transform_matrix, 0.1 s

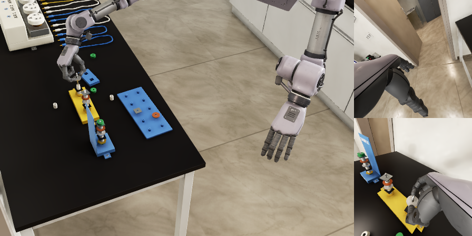R 455 -560 108, 1 44 -90, 98 -17 -6, 15, tips 15 25 109, 22 65 110, 5 44 69, -11 41 62, -27 38 56. L 494 296 315, 0 0 -100, -100 0 0, 96, tips 15 12 123, 26 -105 124, 5 -106 125, -16 -106 122, -40 -102 103. Base. Camera 1436 496 1285, -62 -36 -70, -55 83 5
right matrix: 0.177 0.984 0.015 0.455 0.885 -0.165 0.436 -0.560 0.431 -0.064 -0.900 0.108; gripper: 0.015; thumb: 0.015 0.025 0.109; index: 0.022 0.065 0.110; middle: 0.005 0.044 0.069; ring: -0.011 0.041 0.062; little: -0.027 0.038 0.056
left matrix: 0.000 -1.000 0.000 0.494 -1.000 0.000 0.000 0.296 0.000 0.000 -1.000 0.315; gripper: 0.096; thumb: 0.015 0.012 0.123; index: 0.026 -0.105 0.124; middle: 0.005 -0.106 0.125; ring: -0.016 -0.106 0.122; little: -0.040 -0.102 0.103
base: 0.000 0.000 0.000

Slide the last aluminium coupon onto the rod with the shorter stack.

right matrix: 0.179 0.984 0.016 0.455 0.885 -0.168 0.434 -0.559 0.429 -0.064 -0.901 0.084; gripper: 0.011; thumb: 0.017 0.027 0.108; index: 0.023 0.062 0.109; ring: -0.012 0.041 0.061
left matrix: 0.000 -1.000 0.000 0.494 -1.000 0.000 0.000 0.296 0.000 0.000 -1.000 0.316
